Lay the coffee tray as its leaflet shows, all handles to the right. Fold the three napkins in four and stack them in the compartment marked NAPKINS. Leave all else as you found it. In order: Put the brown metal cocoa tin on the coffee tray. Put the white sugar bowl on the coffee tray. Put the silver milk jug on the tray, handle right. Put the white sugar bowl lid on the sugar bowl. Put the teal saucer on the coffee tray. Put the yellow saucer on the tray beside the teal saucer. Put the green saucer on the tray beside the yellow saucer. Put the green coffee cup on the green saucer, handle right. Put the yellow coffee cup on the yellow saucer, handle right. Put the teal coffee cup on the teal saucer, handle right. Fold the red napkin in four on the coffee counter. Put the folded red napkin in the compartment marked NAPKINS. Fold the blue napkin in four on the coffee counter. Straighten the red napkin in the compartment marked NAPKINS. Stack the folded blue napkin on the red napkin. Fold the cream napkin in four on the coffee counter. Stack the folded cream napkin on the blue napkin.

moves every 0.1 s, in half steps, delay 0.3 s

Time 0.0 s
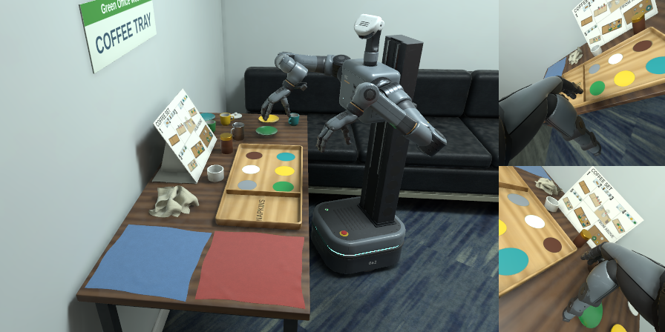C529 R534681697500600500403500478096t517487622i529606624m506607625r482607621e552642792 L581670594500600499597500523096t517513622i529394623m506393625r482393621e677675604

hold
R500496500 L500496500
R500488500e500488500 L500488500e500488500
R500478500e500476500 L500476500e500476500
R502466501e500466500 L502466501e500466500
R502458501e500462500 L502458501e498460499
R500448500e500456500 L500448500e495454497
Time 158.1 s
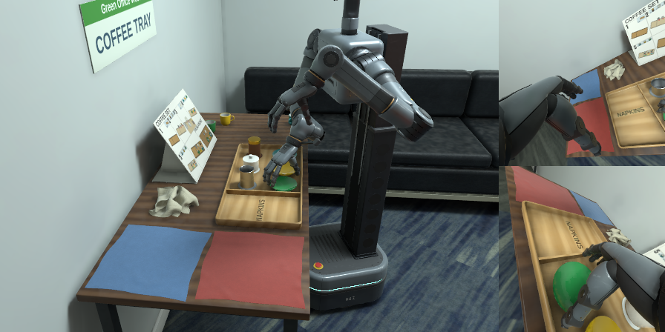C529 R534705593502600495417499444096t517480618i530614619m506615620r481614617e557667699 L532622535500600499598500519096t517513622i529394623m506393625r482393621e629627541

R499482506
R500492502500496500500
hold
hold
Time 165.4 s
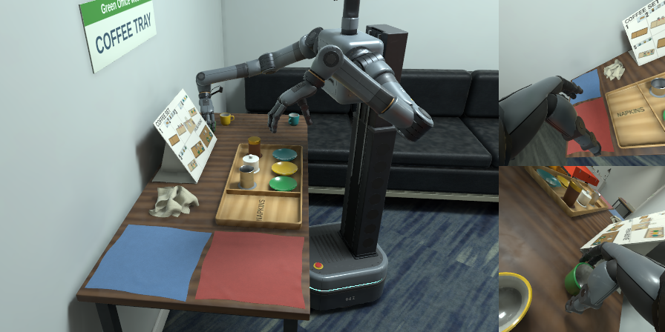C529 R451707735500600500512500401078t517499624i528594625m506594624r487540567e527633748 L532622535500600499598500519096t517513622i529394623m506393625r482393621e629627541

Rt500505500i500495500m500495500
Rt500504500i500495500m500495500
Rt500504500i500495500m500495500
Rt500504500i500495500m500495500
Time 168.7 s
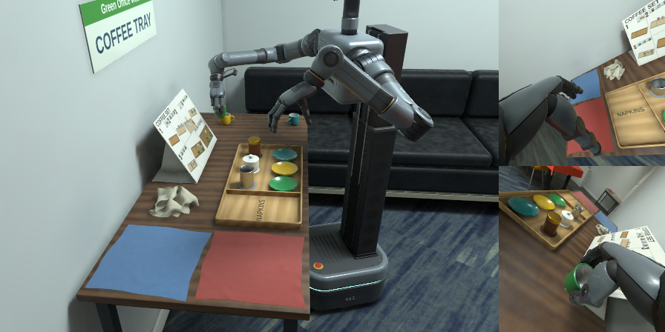C529 R468678713499600501494501400047t517514623i526577624m506578625r486543556e547627772 L532622535500600499598500519096t517513622i529394623m506393625r482393621e629627541

R555494431498518500500
R555496429498516500500
R552498428500516500500
R548498428500516500500
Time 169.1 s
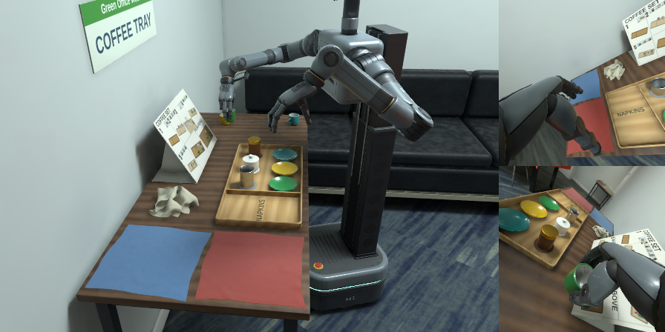C529 R479677697500600501481501402047t517514623i526577624m506578625r486543556e552627775 L532622535500600499598500519096t517513622i529394623m506393625r482393621e629627541

R548498427498518500500
R547498425498518500500
R545500425500518500500
R544502425500518500500
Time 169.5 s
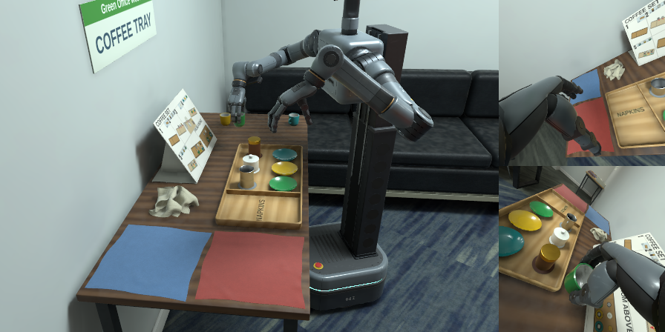C529 R491677681500600500469500405047t517514623i526577624m506578625r486543556e553630774 L532622535500600499598500519096t517513622i529394623m506393625r482393621e629627541

R541504424500518500500
R539504422500520500500
R538504420498520500500
R536506421498518500500
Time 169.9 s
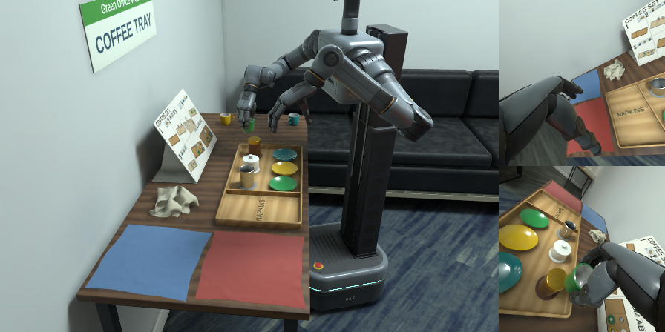C529 R501677664500600500456500410047t517514623i526577624m506578625r486543556e551641766 L532622535500600499598500519096t517513622i529394623m506393625r482393621e629627541

R536506421500518500500
R536506421500520500500
R536506421500520500500
R536506419500518500500
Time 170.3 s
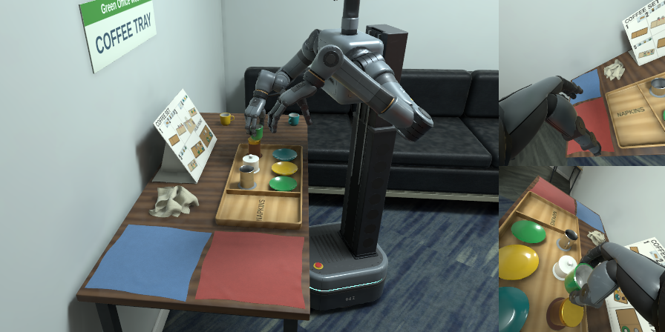C529 R510679647500600500443500418047t517514623i526577624m506578625r486543556e548653751 L532622535500600499598500519096t517513622i529394623m506393625r482393621e629627541

R536508421500518500500
R536506421500518500500
R536506421500518500500
R536506421498518500500
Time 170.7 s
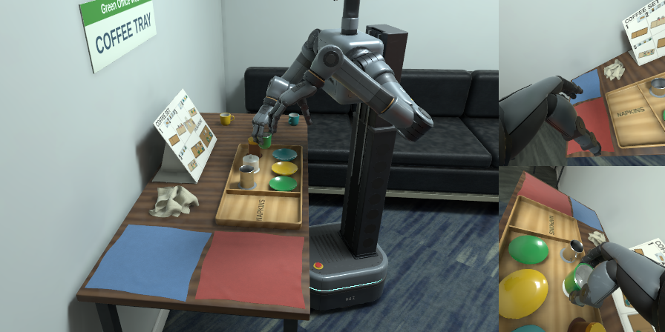C529 R518680629500600500431500427047t517514623i526577624m506578625r486543556e546661732 L532622535500600499598500519096t517513622i529394623m506393625r482393621e629627541

R536508421498518500500
R537510423500520500500
R534516427500520500500
R525538446498512500500e514494450
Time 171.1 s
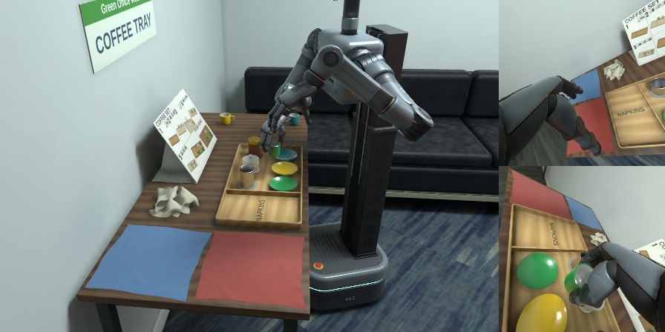C529 R526682611500600500422500438047t517514623i526577624m506578625r486543556e547664712 L532622535500600499598500519096t517513622i529394623m506393625r482393621e629627541

R516556468498506500500e496492482
R505560487e482490500
R500554498500500500500e487496507
R498542502e498502509
